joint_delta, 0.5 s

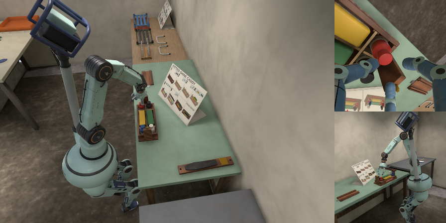R joints -23 8 123 30 32 -85, 345 241 142, 5 38 -93, 11 92 38, 43, tips 0 -29 146, 26 15 147, -26 15 146. Torso joints 226. Base. Camera 35 -799 1139, 31 61 -73, 89 -46 -1

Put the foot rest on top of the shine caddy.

R539493502503496556528t500481500i516509500m484509500 B500500500
